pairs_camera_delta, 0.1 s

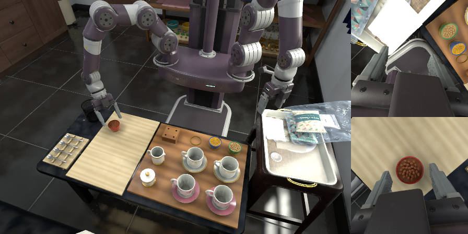R -314 14 1025, 31 88 35, -79 45 -42, 74. L 385 -40 854, 1 69 73, -93 27 -24, 78. Base. Camera 822, -1 -69 -73

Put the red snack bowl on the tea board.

R: position x=+1 y=+12 z=+10 | L: position x=+0 y=+0 z=+0 rotation rx=+0.1 ry=-0.1 rz=+0.1 | base forward=+0 left=+0 turn_left=+0.0
